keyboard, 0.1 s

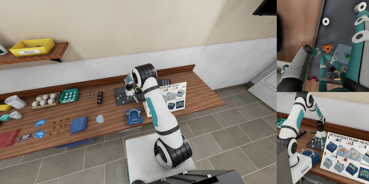R -87 827 618, 1 100 0, 40 0 92, 13, tips 0 -15 144, 110 -36 131, 8 12 145, -9 12 144, -112 -36 130. Base. Camera 881, 0 76 65, 100 0 0

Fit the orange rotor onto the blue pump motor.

> f1 x6 thumb 0 5 -1 index -3 1 3 middle -2 -3 -1 ring 3 -3 -1 little 2 1 2
